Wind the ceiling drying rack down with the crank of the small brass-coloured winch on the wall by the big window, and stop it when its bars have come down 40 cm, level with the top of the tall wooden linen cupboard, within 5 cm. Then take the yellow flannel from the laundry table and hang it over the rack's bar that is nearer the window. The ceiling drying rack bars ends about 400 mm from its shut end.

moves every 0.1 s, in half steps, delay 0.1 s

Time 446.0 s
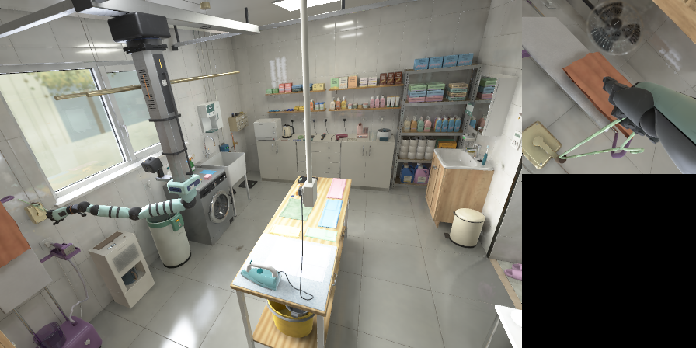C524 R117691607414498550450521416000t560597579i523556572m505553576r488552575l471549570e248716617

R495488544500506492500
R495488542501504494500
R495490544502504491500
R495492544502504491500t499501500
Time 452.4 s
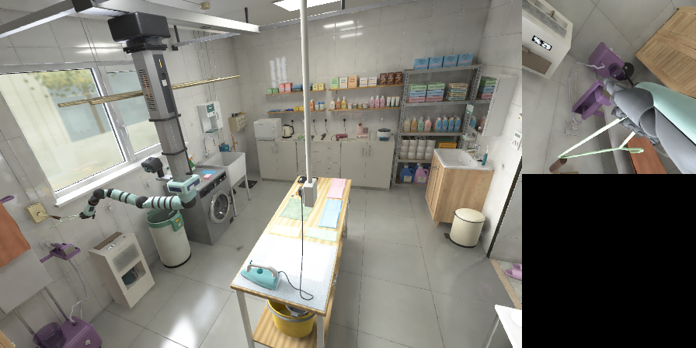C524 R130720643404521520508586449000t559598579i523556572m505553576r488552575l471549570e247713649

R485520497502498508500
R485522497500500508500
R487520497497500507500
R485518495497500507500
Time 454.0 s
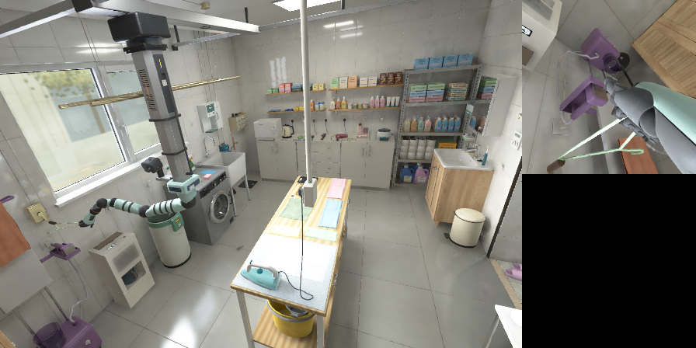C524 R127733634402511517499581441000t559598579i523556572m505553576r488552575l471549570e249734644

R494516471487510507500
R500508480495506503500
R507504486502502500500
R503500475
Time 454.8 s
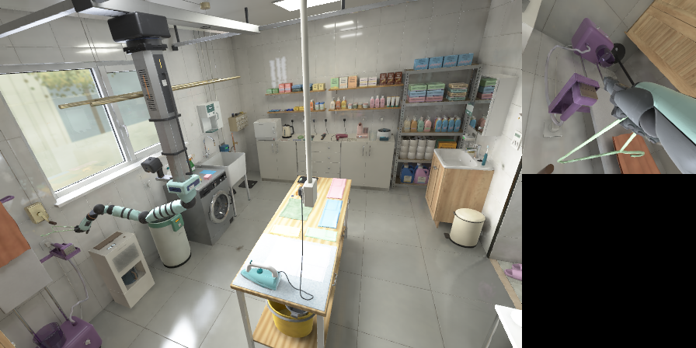C524 R126735625403510521494578438000t559598579i523556572m505553576r488552575l471549570e249739637

hold
R508498529501504504500
R517496554499506506500
R513500542
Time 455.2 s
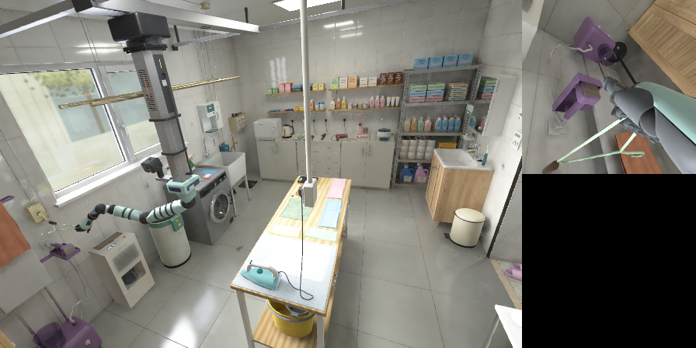C524 R128735631403508524491578438000t559598579i523556572m505553576r488552575l471549570e251743640

R501498514
R496498499498500500500
R496500501
R495500503498502500500
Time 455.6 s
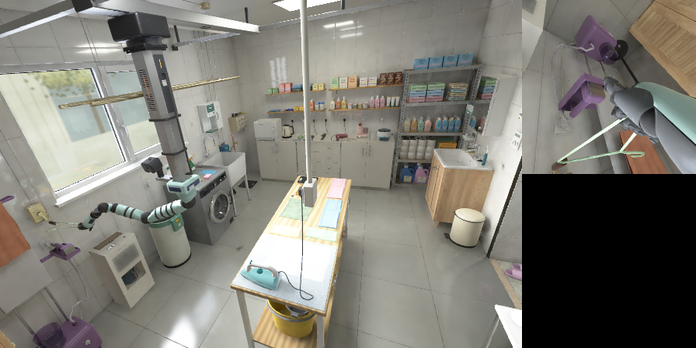C524 R128735633403508524491577437000t559598579i523556572m505553576r488552575l471549570e251742641

R495498503498502502500
R495496505
R494492511502498500500
R491488516508496498500
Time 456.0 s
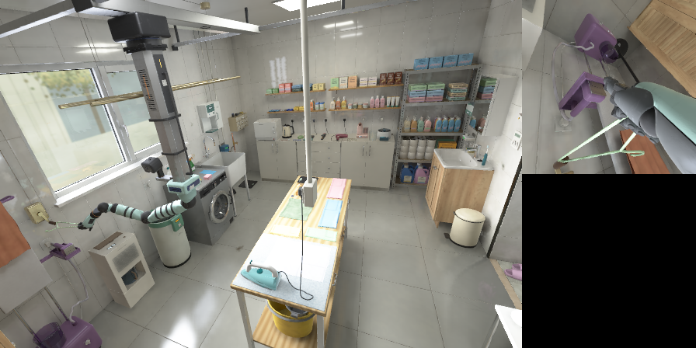C524 R128734633403507524491577437000t559598579i523556572m505553576r488552575l471549570e250741642

R490486520511494496500
R489484527515490495500
R488484529517490494500
R483492518510492498500
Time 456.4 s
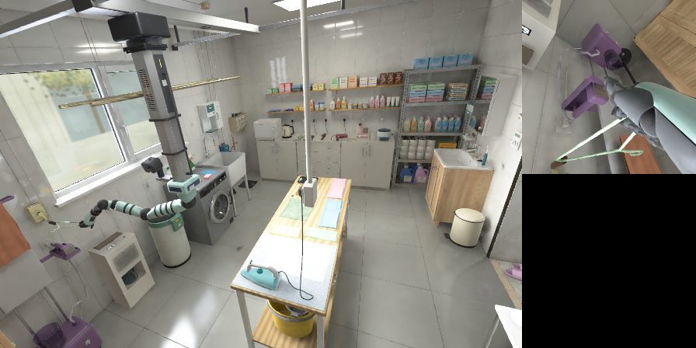C524 R128732637402510517500585447000t559598579i523556572m505553576r488552575l471549570e249734645

R480500504503496504500
R479508498497500507500t501499500
R478510492493500508500
R478510490492502510500
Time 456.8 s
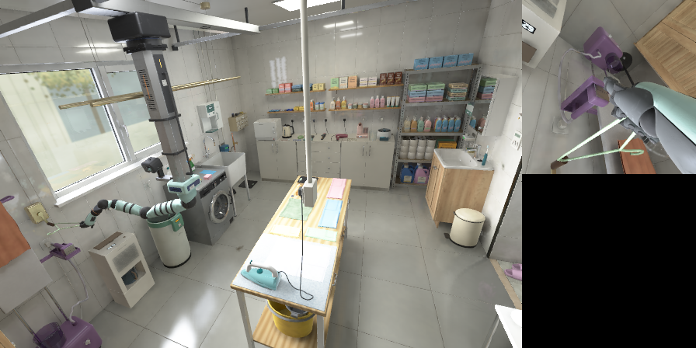C524 R127735635401508514499583444000t560598579i523556572m505553576r488552575l471549570e249734646

R477510488492504510500
R479508486494504509500
R477506488494502509500
R477506488492502510500
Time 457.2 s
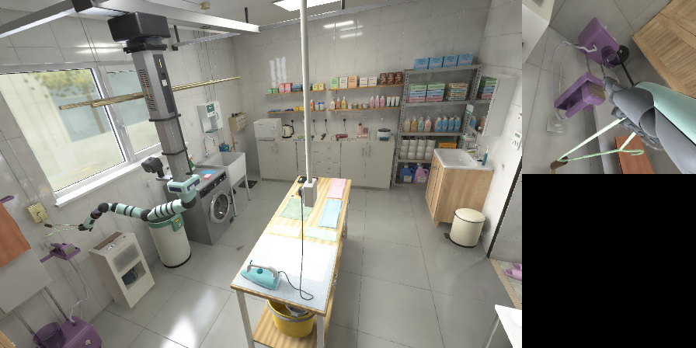C524 R125738631401503514495580440000t560597579i523556572m505553576r488552575l471549570e250739644

R475504487492504510500
R474502485492504510500
R475500487492504510500
R475500489492504510500
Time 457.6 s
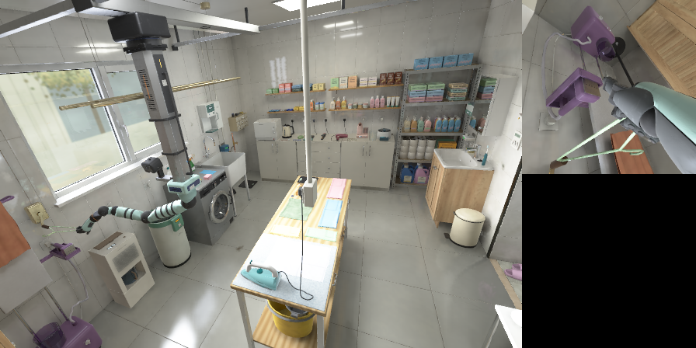C524 R123740627401500514491576436000t560597579i523556572m505553576r488552575l471549570e251742641

R475500487493504508500
R474498485493504508500
R475494487492506510500
R475494489492506510500
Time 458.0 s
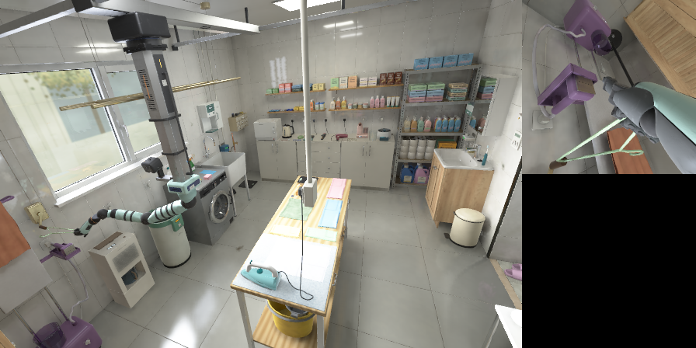C524 R121741622401496515487573432000t560597579i523556572m505553576r488552575l471549570e251744638

R473492487494506509500
R473490487494506509500
R473488487494506509500
R473488489494506509500
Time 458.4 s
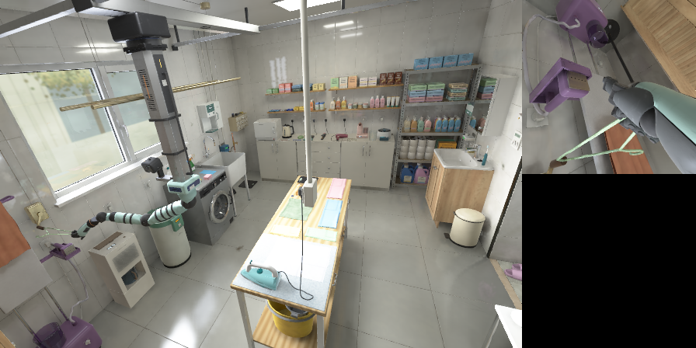C524 R120742618402492517483569430000t560597579i523556572m505553576r488552575l471549570e251745635

R473484487492506510500
R473484489491508508500
R474482491493508508500
hold
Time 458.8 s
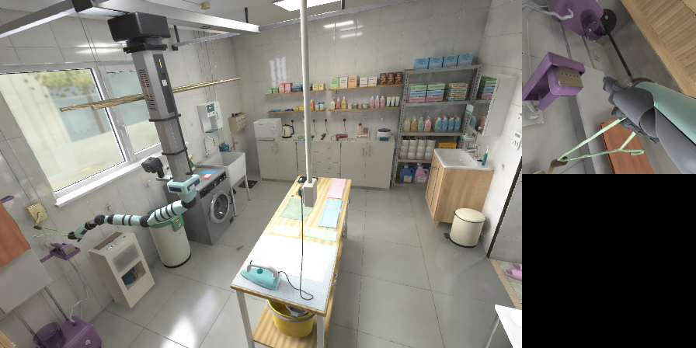C524 R118741613403489520478564427000t560597579i523556572m505553576r488552575l471549570e251744632

R479484508
hold
R482486512499504504500
hold
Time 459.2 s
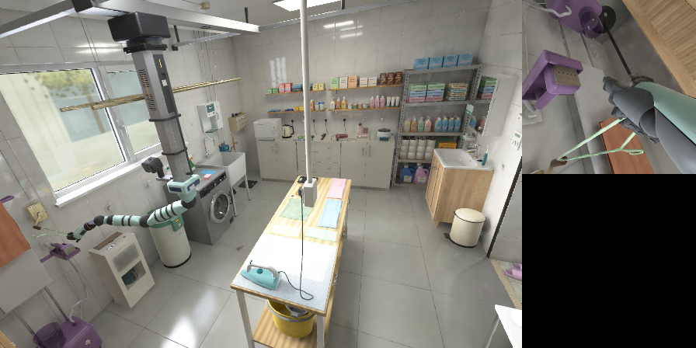C524 R118741613403489520478564426000t560597579i523556572m505553576r488552575l471549570e251744631

R480486512
hold
hold
hold
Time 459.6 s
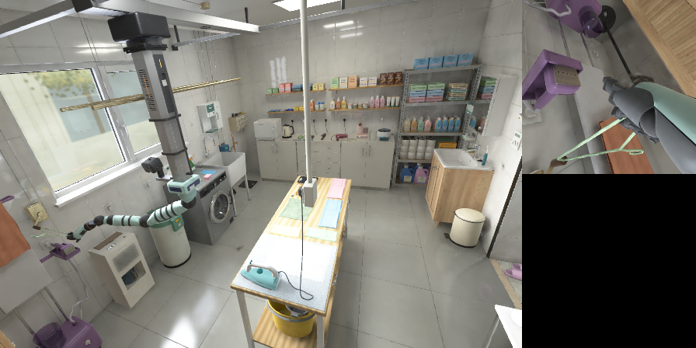C524 R117741613403489519478564426000t560597579i523556572m505553576r488552575l471549570e251744631

R478484505497506507500
R475482497495508507500
R474478491493508508500
R474474493494508509500
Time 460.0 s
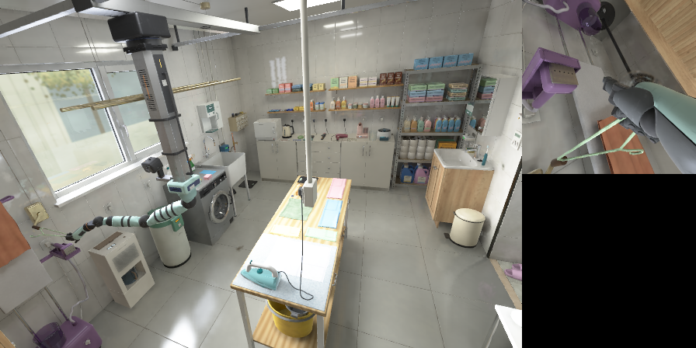C524 R116740610403487521475562425000t560597579i523556572m505553576r488552575l471549570e251743629

R474476495495508507500
R474474495495508507500
R473470496494510509500
R475470497494510509500
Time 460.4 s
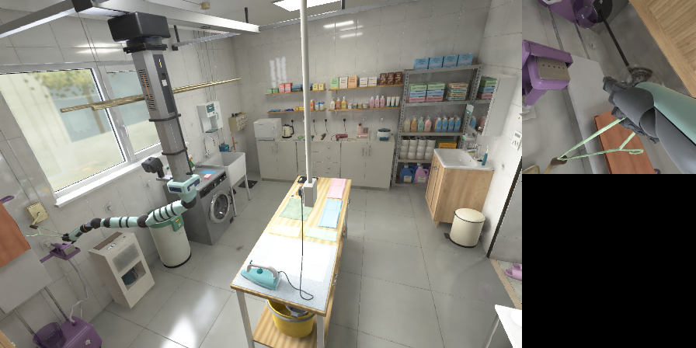C524 R115738606404485525471558424000t560597579i523556572m505553576r488552575l471549570e250740625

R475470499493508508500
R476468501493510508500
R476466501493510508500
R476466501491510508500
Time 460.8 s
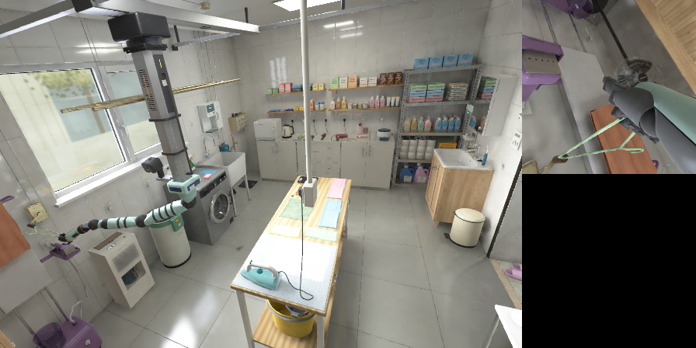C524 R113734601406483528467553422000t560597579i523556572m505553576r488552575l471549570e250736622

R477464507488508509500
R478464511486508509500t499501500
R479466515486506509500
R481464516486506509500
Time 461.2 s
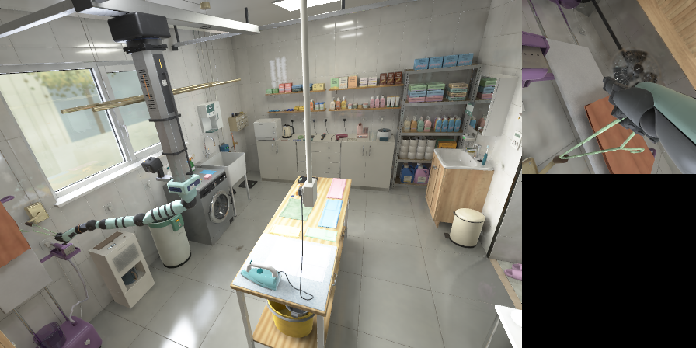C524 R112730599406482530465545418000t560598579i523556572m505553576r488552575l471549570e249732621

R482464522487506507500
R482464522489506506500
R480462523493508508500
R480462523495508507500
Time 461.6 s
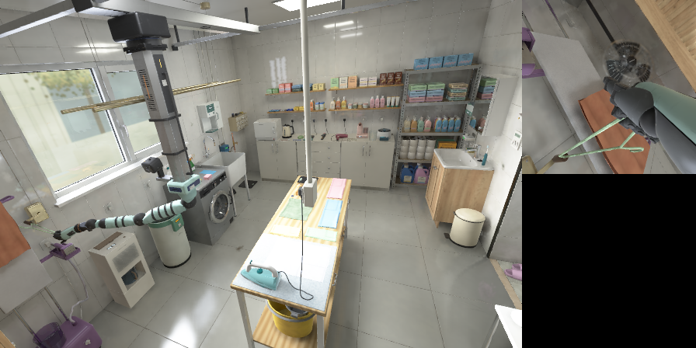C524 R112726599407482531464538415000t559598579i523556572m505553576r488552575l471549570e249731621

R482464522495508505500
R482468522495508505500
R482474522
hold
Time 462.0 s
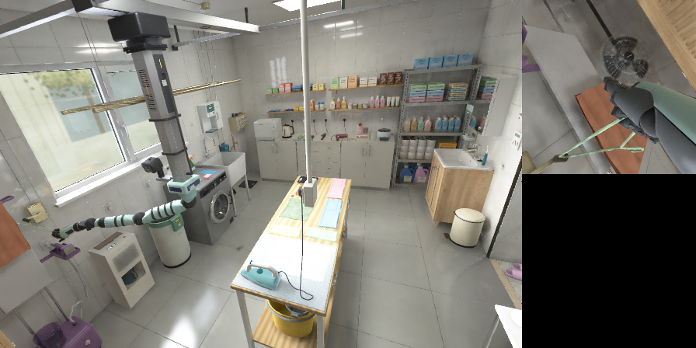C524 R112723599407481532463536414000t559598579i523556572m505553576r488552575l471549570e249730621

hold
hold
R482478522496510503500
R484470522495510503500
R484466522493510506500
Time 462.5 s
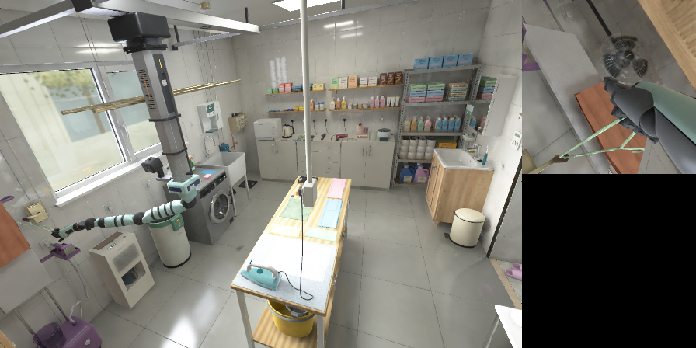C524 R112722599408481533462535414000t559598579i523556572m505553576r488552575l471549570e249730620

R482468522493510506500
R484466522493510504500
R484464522493510504500
R485468524491510506500
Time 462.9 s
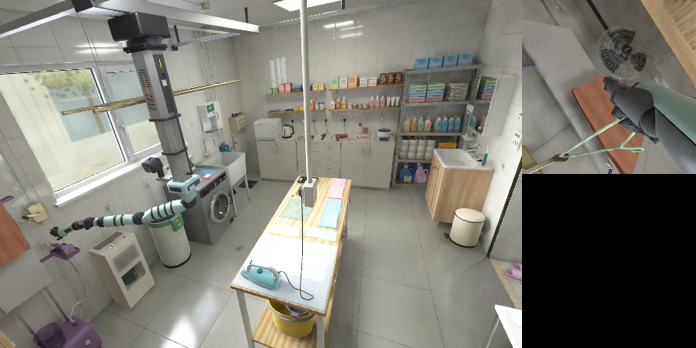C524 R112718598408481535460531414000t559598579i523556572m505553576r488552575l471549570e249728619

R485466524491510506500
R485468524491512504500
R485466524491512504500
R485468524491510504500
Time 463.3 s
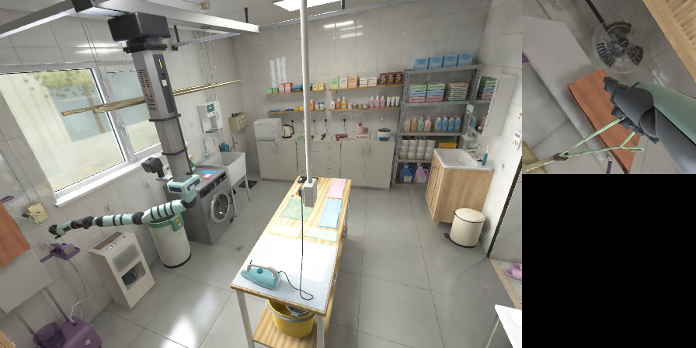C524 R112714598410481538458525413000t559598579i523556572m505553576r488552575l471549570e249727618

R485468526491510504500
R487466525489512504500
R487466525489512504500
R487468527490512502500
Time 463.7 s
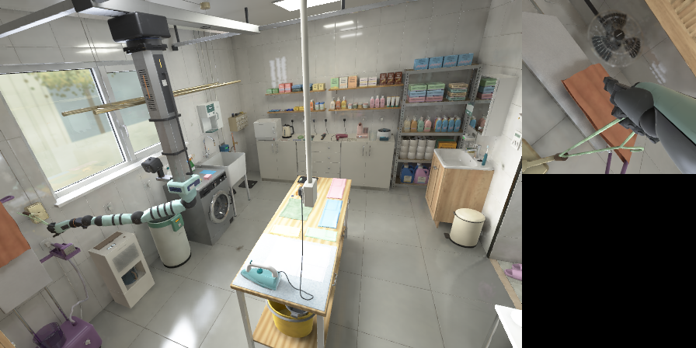C524 R112710598411482542455518412000t559598579i523556572m505553576r488552575l471549570e249725617

R487466527492512502500
R487466527494512499500
R490466529496512499500
R490466531498512498500
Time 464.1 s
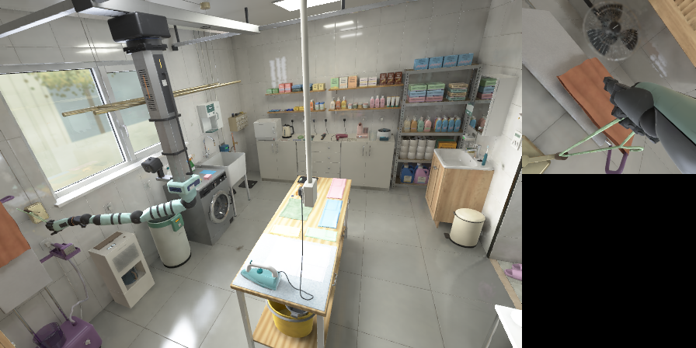C524 R113705598412485545453515413000t559598579i523556572m505553576r488552575l471549570e249722615

R490468531497512496500
R490474529
hold
hold
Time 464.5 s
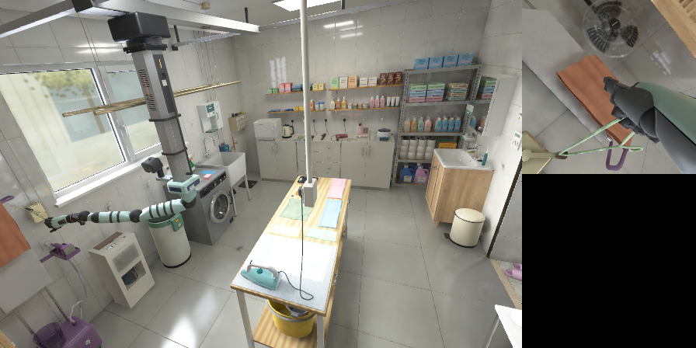C524 R113701599413488547451515414000t559598579i523556572m505553576r488552575l471549570e249720615

hold
R487484527498508500500
R488478531498510498500
R490474533498510498500
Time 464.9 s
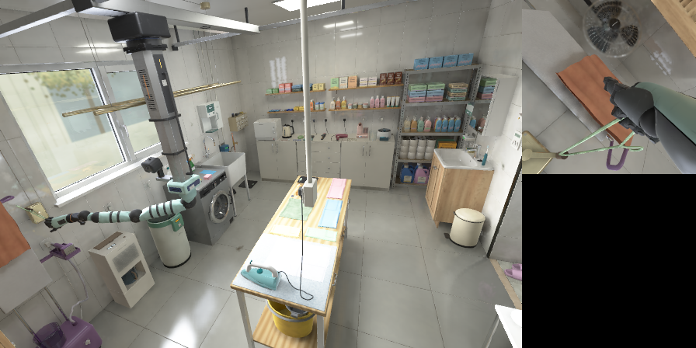C524 R113700599413489548451515414000t559598579i523556572m505553576r488552575l471549570e249718614

R491474537498510498500
R492476539497510496500
R492476540
R493476542500508498500
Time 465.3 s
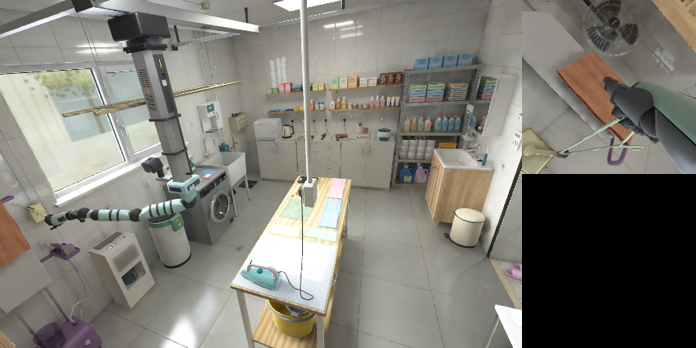C524 R115697600413492549450516415000t559598579i523556572m505553576r488553575l471549570e249718615

R493480542499508496500
R493478542499510496500t499500500
R491480545500510498500i500499499
R491482545500510498500
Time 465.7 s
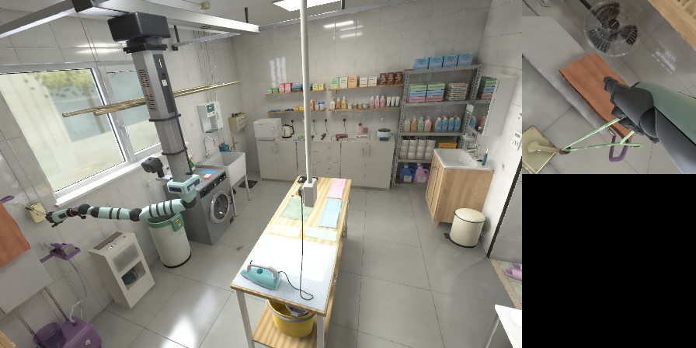C524 R116693604413496549451518415000t559599579i523557572m505553576r488553576l471549570e248718616

R491484545499510496500
R491486545499510496500m500500499
R491486547499510496500t499500500
R489488547501508496500
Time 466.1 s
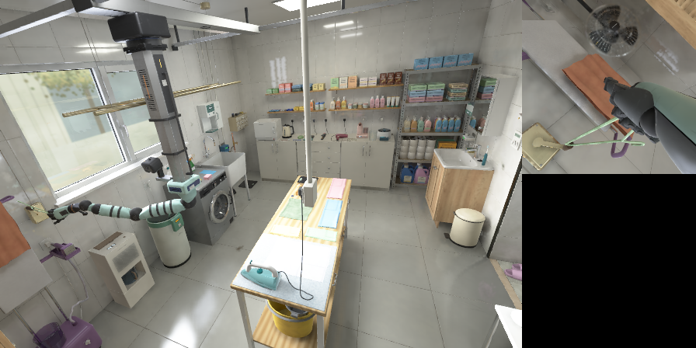C524 R118691607413499549452520414000t558598579i523557572m505553576r488553576l471549570e248719619

R489490545501508496500
R489492545501510496500
R491494545503510493500
R491494545502510491500
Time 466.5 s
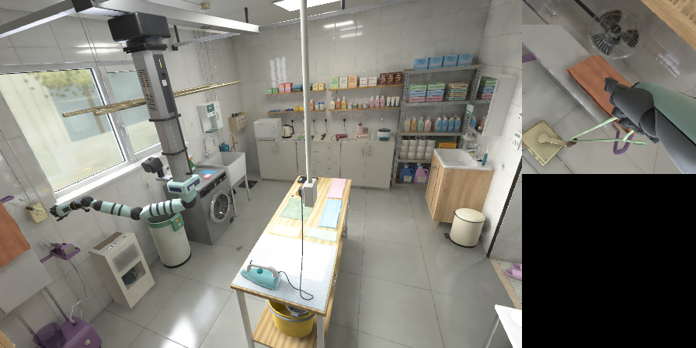C524 R120689612412502548454523414000t557599579i523556572m505553575r488553576l471549570e247719622

R491496543503508493500
R487500533501508496500
Rt501500500
hold
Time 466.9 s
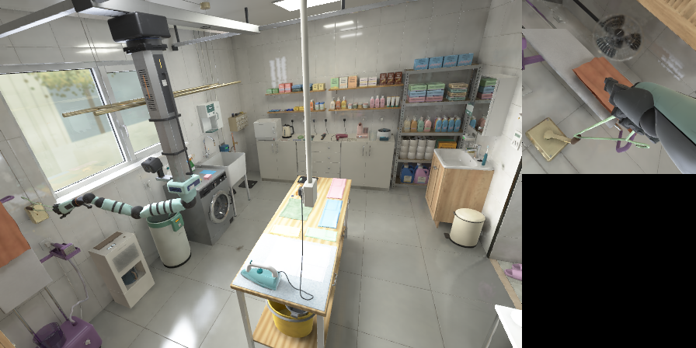C524 R122688616412504547456526414000t557599579i523556571m505553575r488553576l471549570e247718624

hold
R478506511498512500500
R473508499497512505500
R471510496495512507500
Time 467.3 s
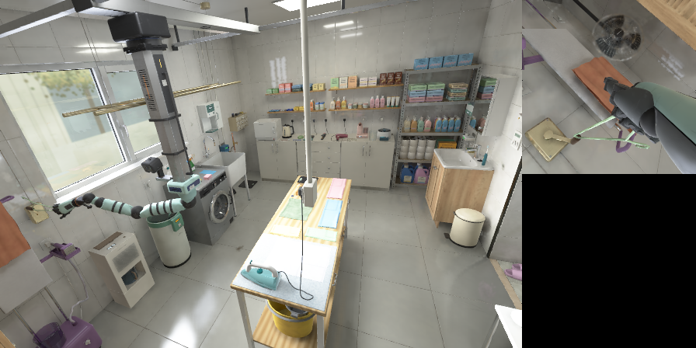C524 R121688614412503547455525414000t558598579i523556571m505553575r488553576l471549570e247718623

R471512496495512507500
R471512498497512507500t501500500
R471512500499512506500
R472512504500510508500
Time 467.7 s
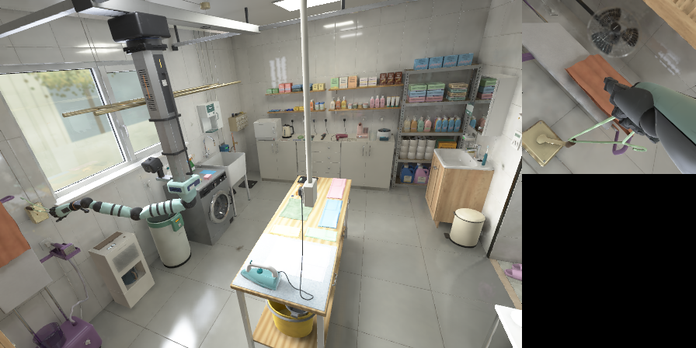C524 R119690608413499549452520415000t559598579i523555571m505553575r488553575l471549570e248718618

R473512506500508508500
R473512506500508508500t501499500
R473510506500508508500
R473512508500506508500t502499500
